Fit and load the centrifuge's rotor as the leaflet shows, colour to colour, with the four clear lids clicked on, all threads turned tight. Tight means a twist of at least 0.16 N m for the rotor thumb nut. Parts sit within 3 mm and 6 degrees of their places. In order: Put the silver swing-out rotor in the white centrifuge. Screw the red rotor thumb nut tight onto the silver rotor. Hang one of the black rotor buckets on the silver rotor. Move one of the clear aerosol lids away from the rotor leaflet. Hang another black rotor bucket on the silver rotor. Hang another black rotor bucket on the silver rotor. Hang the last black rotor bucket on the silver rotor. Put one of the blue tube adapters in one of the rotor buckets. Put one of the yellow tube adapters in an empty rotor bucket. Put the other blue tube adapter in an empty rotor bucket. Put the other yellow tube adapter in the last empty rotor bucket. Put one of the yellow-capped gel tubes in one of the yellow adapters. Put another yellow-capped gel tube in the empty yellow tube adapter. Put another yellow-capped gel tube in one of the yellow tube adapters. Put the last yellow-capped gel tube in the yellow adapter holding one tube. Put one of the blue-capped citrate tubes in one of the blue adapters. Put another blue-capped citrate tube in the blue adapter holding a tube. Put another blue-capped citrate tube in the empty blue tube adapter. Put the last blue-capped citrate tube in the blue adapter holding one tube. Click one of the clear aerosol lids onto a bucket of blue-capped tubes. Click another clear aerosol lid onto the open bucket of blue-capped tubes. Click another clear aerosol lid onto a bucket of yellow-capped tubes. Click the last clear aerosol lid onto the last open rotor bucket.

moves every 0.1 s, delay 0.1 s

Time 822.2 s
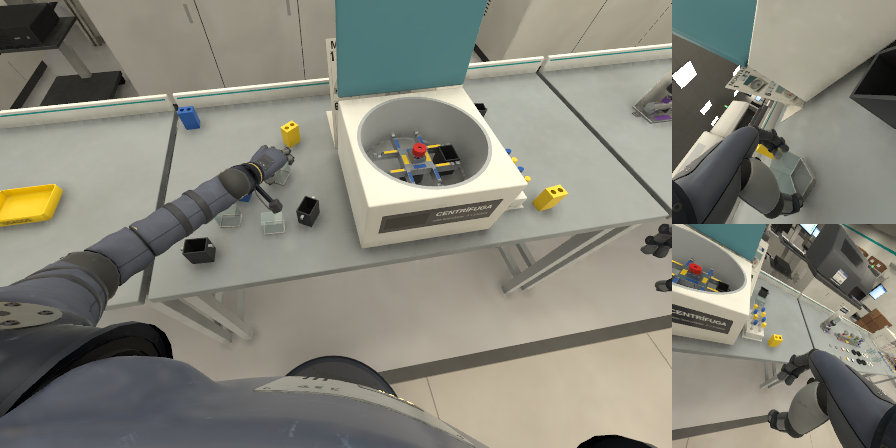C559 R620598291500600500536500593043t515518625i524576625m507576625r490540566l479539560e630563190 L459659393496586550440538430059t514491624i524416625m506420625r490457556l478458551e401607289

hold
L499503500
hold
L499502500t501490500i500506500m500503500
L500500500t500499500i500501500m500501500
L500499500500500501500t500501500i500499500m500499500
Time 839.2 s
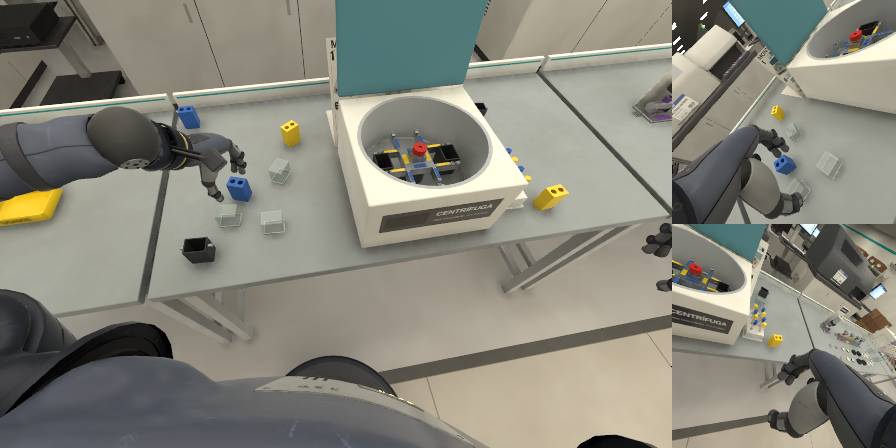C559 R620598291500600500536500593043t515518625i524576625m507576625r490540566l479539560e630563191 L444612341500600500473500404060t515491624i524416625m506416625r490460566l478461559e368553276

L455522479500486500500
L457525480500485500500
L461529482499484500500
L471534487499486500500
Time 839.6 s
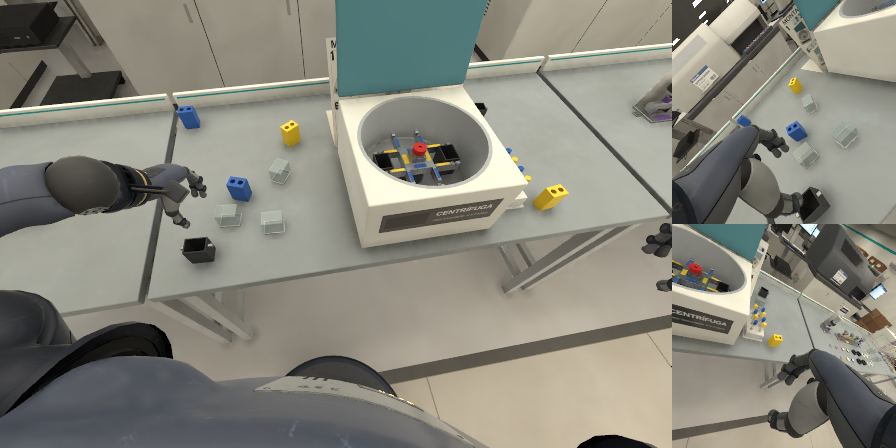C559 R620598291500600500536500593043t515518625i524576625m507576625r490540566l479539560e630563191 L425622332501600501494501400060t515491624i524416625m506416625r490460566l478461559e364546258

L482537493500491501500
L491532497500496501500
L497524499
L500514500500499500500
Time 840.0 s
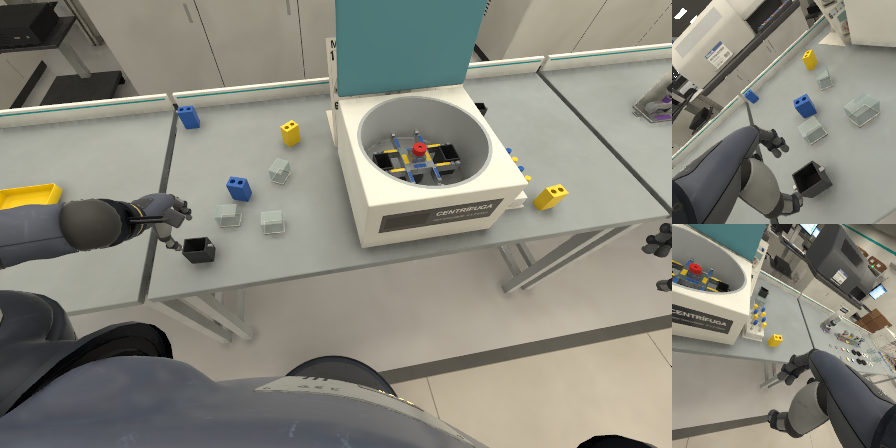C559 R620598291500600500536500593043t515518625i524576625m507576625r490540566l479539560e630563190 L415636328500600500509500400060t515491624i524416625m506416625r490460566l478461559e364546258

L500506500
hold
hold
hold
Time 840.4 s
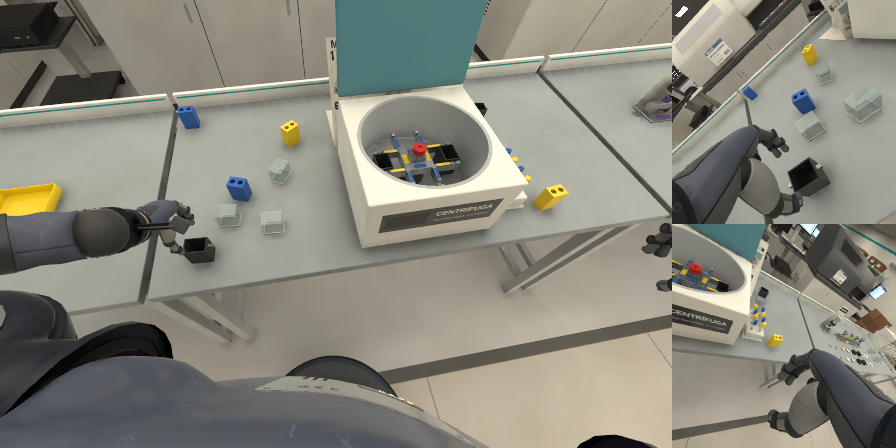C559 R620598291500600500536500593043t515518625i524576625m507576625r490540566l479539560e630563191 L415640328500600500510500400060t515491624i524416625m506416625r490460566l478461559e364548261

L503511500
L505523499500499500500
L503525499
L501522500
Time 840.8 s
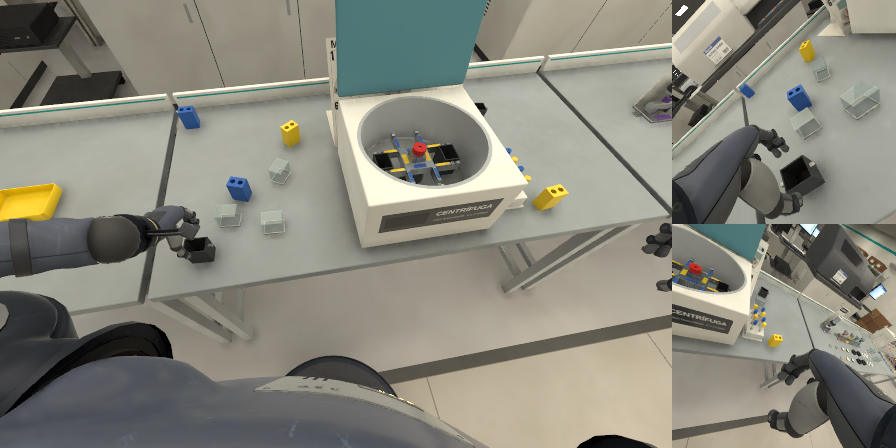C559 R620598291500600500536500593043t515518625i524576625m507576625r490540566l479539560e630563191 L416646328500600500511500401060t515491624i524416625m506416625r490460566l478461559e365550264

L500517500
L500513499
L500507500
L500503500
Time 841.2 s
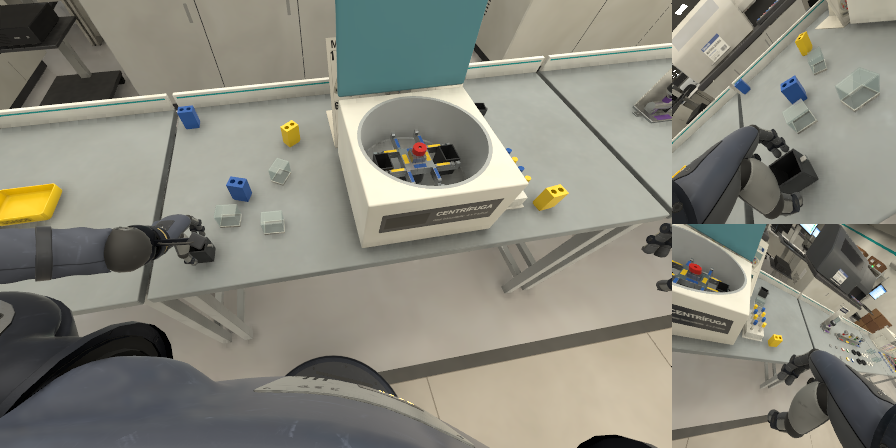C559 R620598291500600500536500593043t515518625i524576625m507576625r490540566l479539560e630563191 L416653327500600500511500401060t515491624i524416625m506416625r490460566l478461559e366554269

L500501500
hold
hold
L499501500500499501500t500495500i500504500m500504500
L499502501t500487500i500512500m500512500
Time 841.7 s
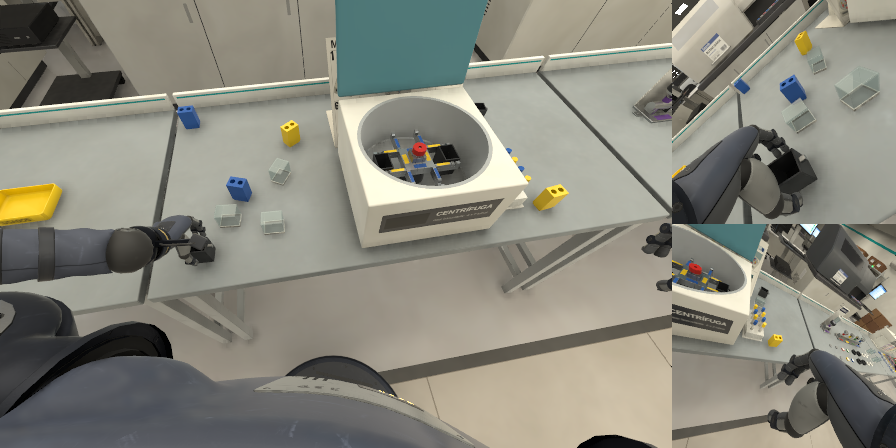C559 R620598291500600500536500593043t515518625i524576625m507576625r490540566l479539560e630563191 L417654327500600500511500401060t515491624i524416625m506416625r490460566l478461559e366554269

Li500512500m500512500
L500501500t500489500i499513500m500512500
Lt500491500i499506500m500506500
Lt501496499i499502499m500502499
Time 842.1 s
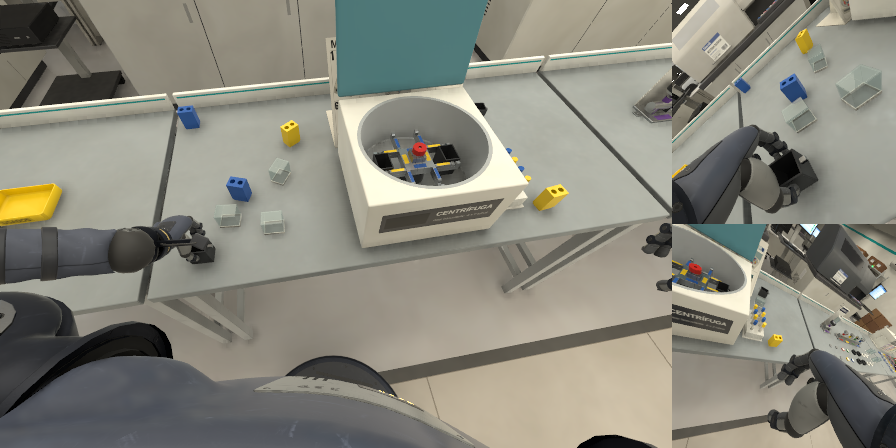C559 R620598291500600500536500593043t515518625i524576625m507576625r490540566l479539560e630563190 L416654328500600500512500401037t515480624i524428626m506428626r490460566l478461559e366555270

Lt502485496i499506498m500506497r500499498l501500498
Lt503475493i499512497m500512495r500500497
Lt502473492i499514496m500513495r500500497l501499497
Lt502472492i498516496m499515495r500500497
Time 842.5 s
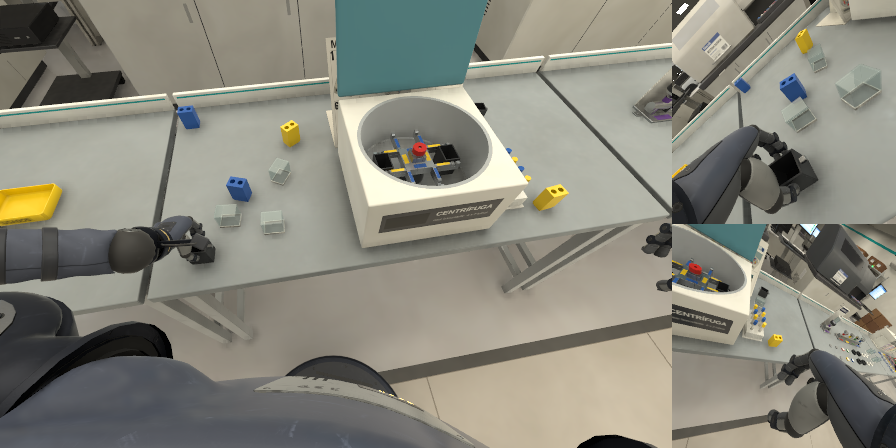C559 R620598291500600500536500593043t515518625i524576625m507576625r490540566l479539560e630563190 L416655328500600500512500401035t515479624i524429625m506429625r490459564l479461558e367555270

L500498500m499515495r500500497l500500498
L500491500r500500497l500500498
L501483501r500500497l500500498
L510476506
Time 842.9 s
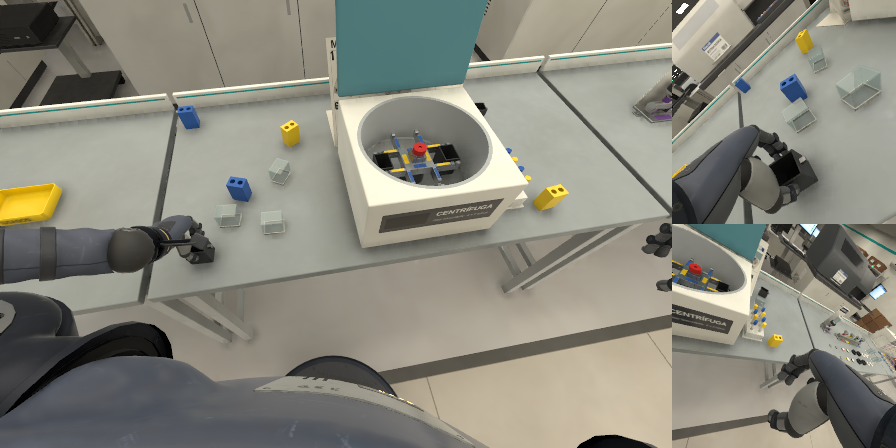C559 R620598291500600500536500593043t515518625i524576625m507576625r490540566l479539560e630563190 L416653328499600500512500401034t515479624i523430625m506430625r490460561l479460555e366554269

L521473512t503471491r500499497l500499498
L532473517500499500500
L538474521
L541474523500499500500r499499499l500499498e514511537
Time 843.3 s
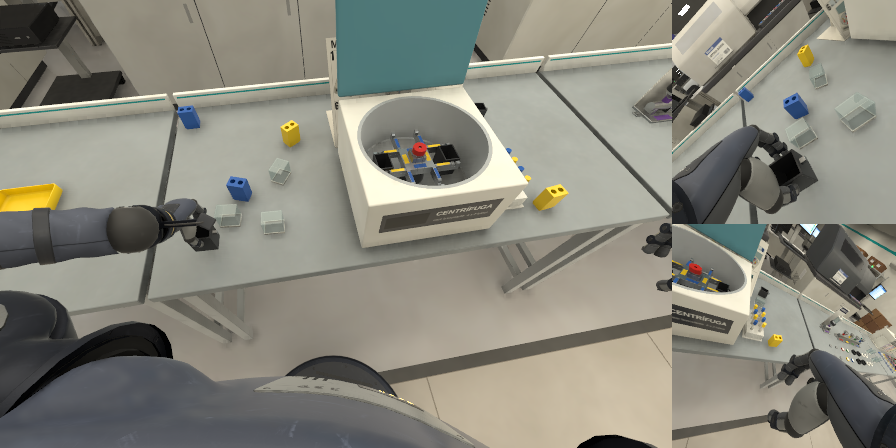C559 R620598291500600500536500593043t515518625i524576625m507576625r490540566l479539560e630563191 L425642332500600500512500401034t515479624i523430625m506430625r490459557l478459552e367554271

L542475523
L541475523500499500500
L541476522t502471491r500498499
L542475523500499500500
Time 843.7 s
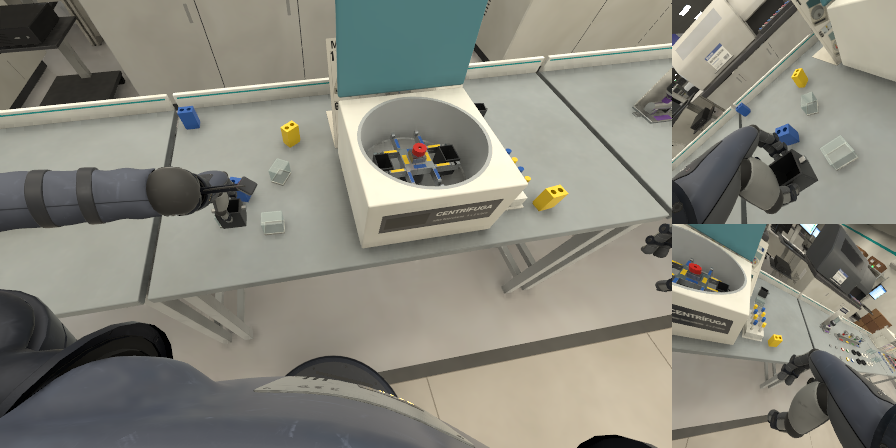C559 R620598291500600500536500593043t515518625i524576625m507576625r490540566l479539560e630563190 L443632342499600500514500401034t515479624i523430625m506430625r490458556l478458551e374559288

L542475522
L542476521500499500500e533499539
L542476521e536497537
L543476520501498500500e538495535
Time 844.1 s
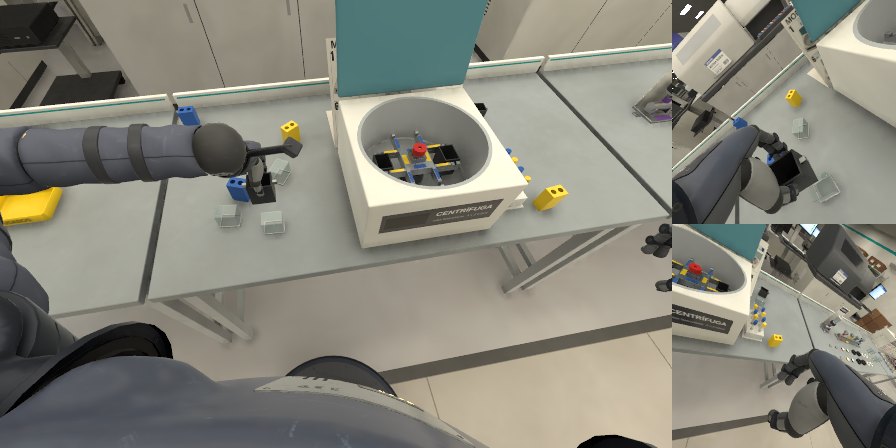C559 R620598291500600500536500593043t515518625i524576625m507576625r490540566l479539560e630563190 L461621352499600500515500401034t515479624i523430625m506430625r490457556l478458550e387561305

L544476518
L544476517500499500500
L544476516500499500500
L546477514500498500500
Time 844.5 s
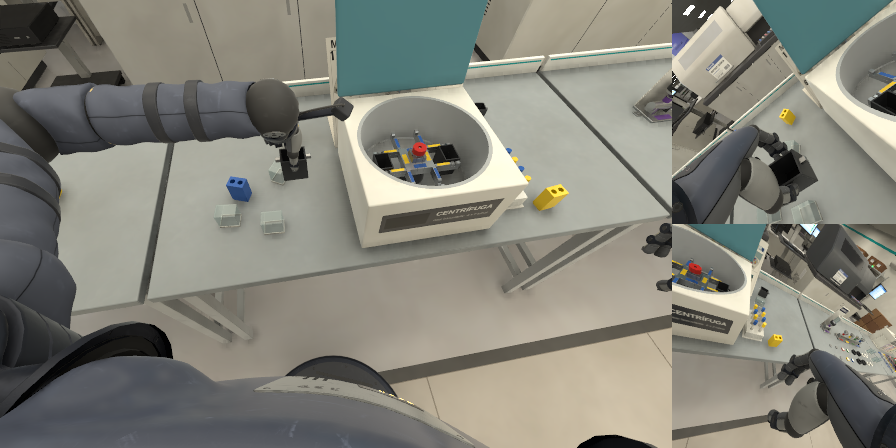C559 R620598291500600500536500593043t515518625i524576625m507576625r490540566l479539560e630563190 L480610360499600500517500402034t515479624i523430625m506430625r490457556l478458550e405559320

L547478512e548489520
L548481509501499499500e548490516
L549485506501499499500e550491513
Re500501500 L551490503
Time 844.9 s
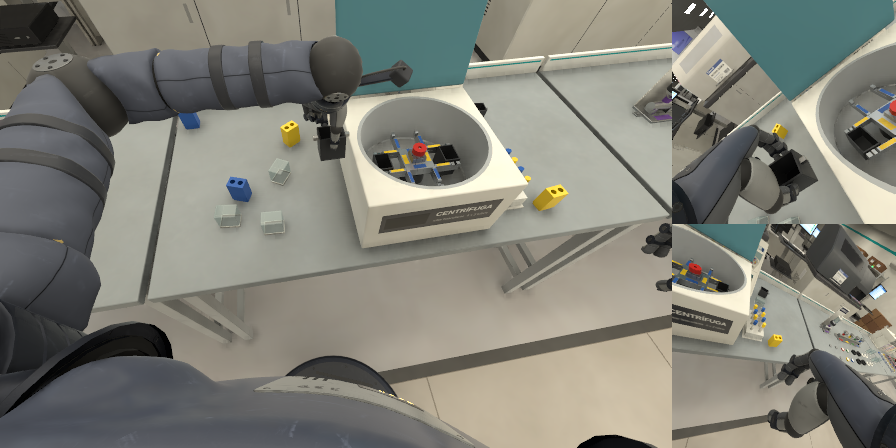C559 R620598291500600500536500593043t515518625i524576625m507576625r490540566l479539560e630563190 L501601365499600500520500402034t515479624i523430625m506430625r490457556l478458550e425555328

L552494500
L553498497
L552503495
L551506493500501500500
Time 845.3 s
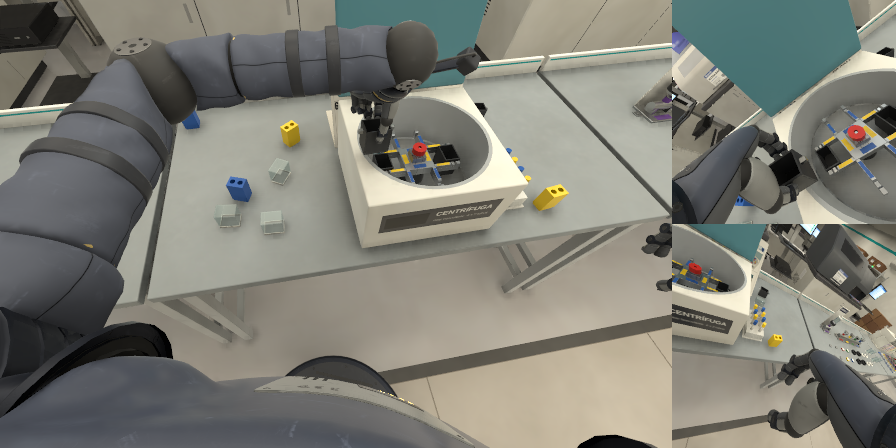C559 R620598291500600500536500593043t515518625i524576625m507576625r490540566l479539560e630563190 L524598366500600500520500402034t515479624i523430625m506430625r490457556l478458550e448553331

L550510491
L549515490501501500500
L546519491501502499500e544508486
L533527494e532509488
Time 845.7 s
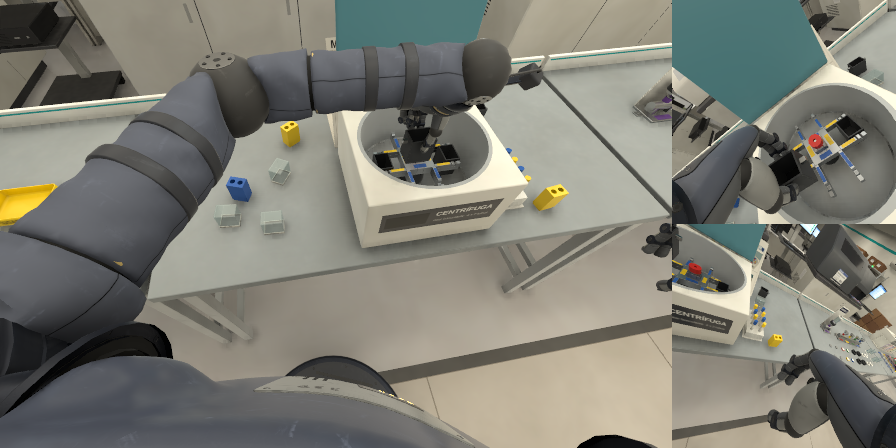C559 R620598291500600500536500593043t515518625i524576625m507576625r490540566l479539560e630563190 L546603362499600500519500402034t515479624i523430625m506430625r490457556l478458550e471556327

L518533497
L506531499
L500523500
L499512500
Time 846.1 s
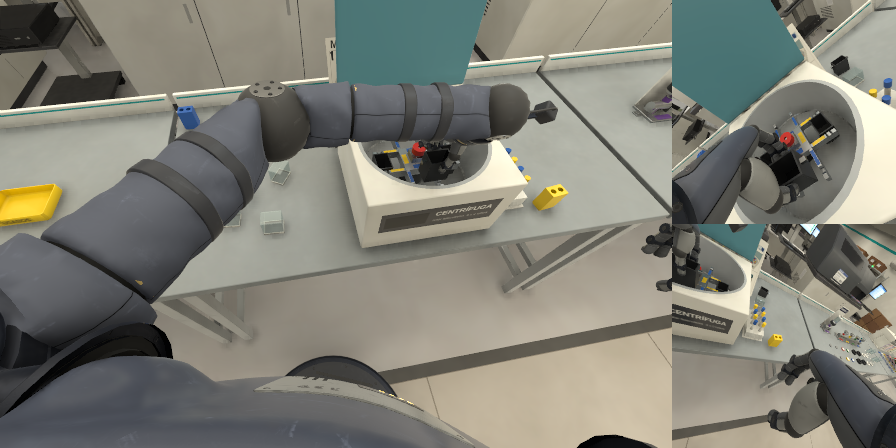C559 R620598291500600500536500593043t515518625i524576625m507576625r490540566l479539560e630563190 L556616360500600500518500402034t515479624i523430625m506430625r490457556l478458550e480561323

L500505499t501471491i499514496
hold
hold
hold
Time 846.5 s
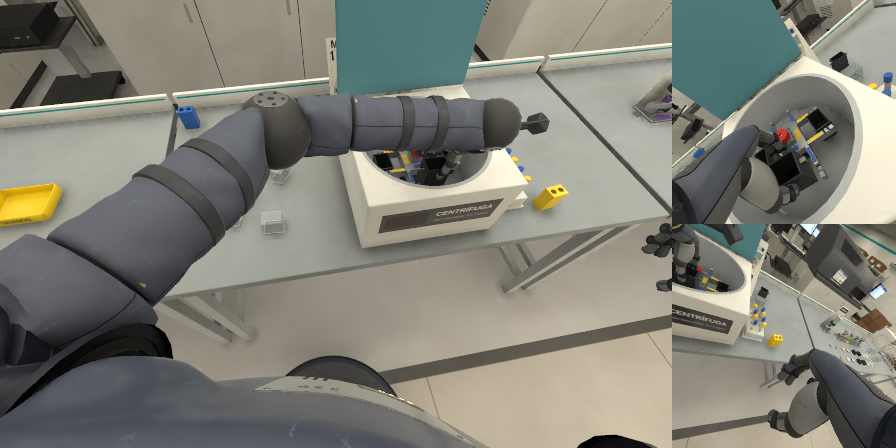C559 R620598291500600500536500593043t515518625i524576625m507576625r490540566l479539560e630563191 L556619360500600500518500402034t514479624i524430625m506429625r490457556l478458550e480564323

hold
hold
hold
L500501501t503472492i499514497
L500502502499499500500
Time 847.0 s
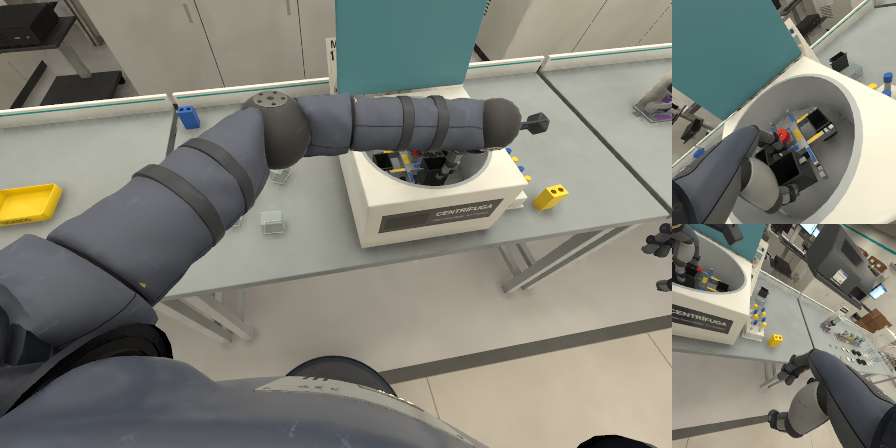C559 R620598291500600500536500593043t515518625i524576625m507576625r490540566l479539560e630563190 L556619360500600500518500402034t513479624i524430625m506429625r490457556l478458550e480564323

L499503502499498500500
L499503501
L500504501t504471491m499514495
L500504500
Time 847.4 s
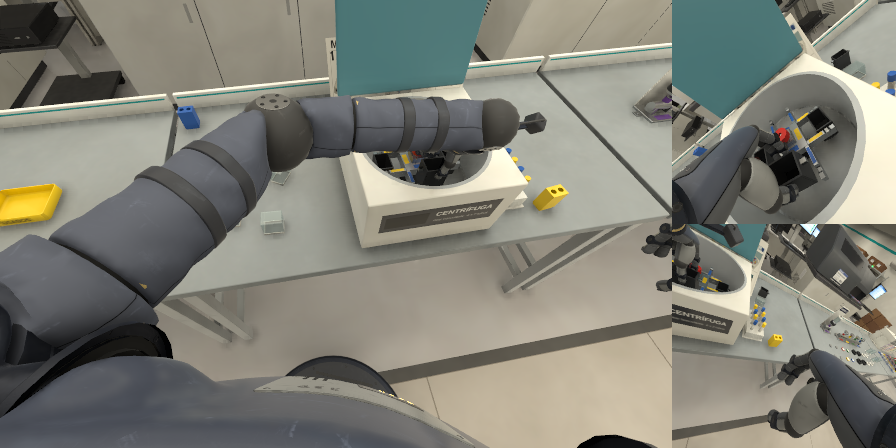C559 R620598291500600500536500593043t515518625i524576625m507576625r490540566l479539560e630563190 L556621361500600499519499402034t513479624i524430626m506429625r490457556l478458550e481564322

L500505500
L499505500
L499505500
L500505500
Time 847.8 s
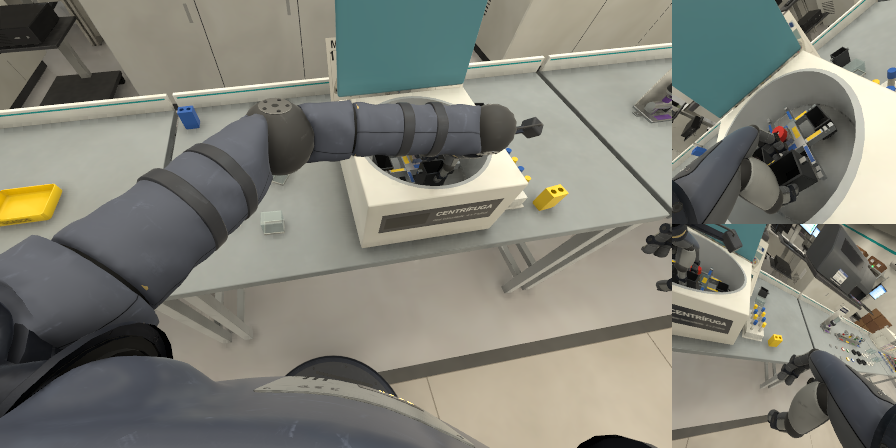C559 R620598291500600500536500593043t515518625i524576625m507576625r490540566l479539560e630563190 L556623361500600499519499402034t514479624i524430626m506429625r490457556l478458550e481565322

L500505500
L500504500
L500504500
L500505500
